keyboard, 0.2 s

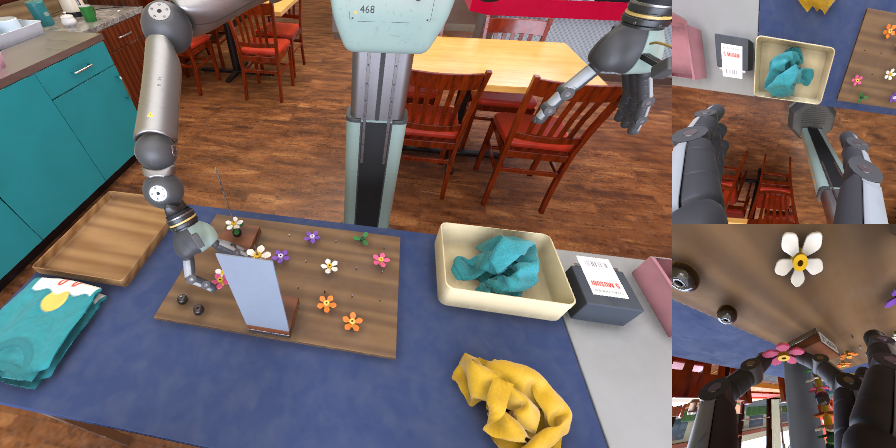R -269 623 415, 39 83 -40, 75 -4 65, 27, tips 0 -23 145, 23 91 138, 0 21 146, -23 90 139. L 450 279 533, 0 100 0, -99 0 10, 126, tips 0 76 145, 23 -74 147, 0 -74 147, -23 -74 147. Base. Camera 718, 0 72 69, 100 0 0

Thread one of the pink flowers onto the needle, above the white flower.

R> d1 r40 w19 x15
